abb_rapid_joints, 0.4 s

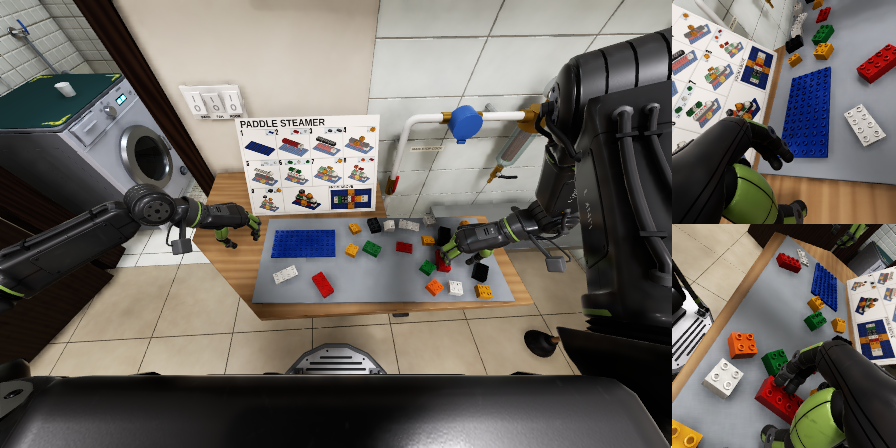R joints 111 10 147 98 -107 -67 -173, 373 -334 58, 0 0 -100, 10 100 0, 41, tips 15 19 124, 24 75 125, 7 75 125, -10 41 66, -21 39 59. L joints 41 70 -54 115 84 -51 -21, 412 245 101, 1 1 -100, -55 83 0, 41, tips 15 -19 124, 24 -75 125, 6 -75 125, -10 -40 66, -21 -39 59. Torso joints 429. Base. Head 0 54. Camera 96 0 608, 59 0 -81, 0 -100 0
T_ROB_R: MoveAbsJ [110.6,10.1,146.9,98.3,-107.2,-67.2,-172.6], vmax, fine, tool0;
T_ROB_R: g_MoveTo 41.0;
T_ROB_R: Set_thumb [15.1,18.7,124.4];
T_ROB_R: Set_index [23.8,74.9,125.5];
T_ROB_R: Set_middle [6.5,74.5,125.4];
T_ROB_R: Set_ring [-9.7,40.6,66.1];
T_ROB_R: Set_little [-20.9,39.2,59.2];
T_ROB_L: MoveAbsJ [40.6,70.3,-53.5,115.0,83.8,-51.2,-21.3], vmax, fine, tool0;
T_ROB_L: g_MoveTo 40.7;
T_ROB_L: Set_thumb [15.3,-19.2,124.3];
T_ROB_L: Set_index [23.7,-74.8,125.3];
T_ROB_L: Set_middle [6.0,-75.0,125.4];
T_ROB_L: Set_ring [-9.6,-40.5,65.9];
T_ROB_L: Set_little [-21.3,-39.4,59.4];
Set_torso [428.6];
Set_base [0.0,0.0,0.0];
Set_head [0.0,53.9];

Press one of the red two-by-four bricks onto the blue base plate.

T_ROB_R: MoveAbsJ [108.8,5.6,146.8,98.6,-100.2,-67.9,-170.3], vmax, fine, tool0;
T_ROB_R: g_MoveTo 34.0;
T_ROB_R: Set_thumb [15.4,21.7,124.1];
T_ROB_R: Set_index [23.8,71.6,124.5];
T_ROB_R: Set_middle [6.5,72.4,125.9];
T_ROB_R: Set_ring [-9.7,39.6,66.1];
T_ROB_R: Set_little [-20.9,39.1,60.0];
T_ROB_L: MoveAbsJ [40.6,70.3,-53.5,114.9,83.7,-51.1,-21.2], vmax, fine, tool0;
T_ROB_L: g_MoveTo 40.5;
T_ROB_L: Set_thumb [15.4,-19.0,124.3];
T_ROB_L: Set_index [23.6,-74.7,124.9];
T_ROB_L: Set_middle [6.0,-74.7,124.9];
T_ROB_L: Set_ring [-9.7,-40.6,65.8];
T_ROB_L: Set_little [-21.1,-39.4,59.4];
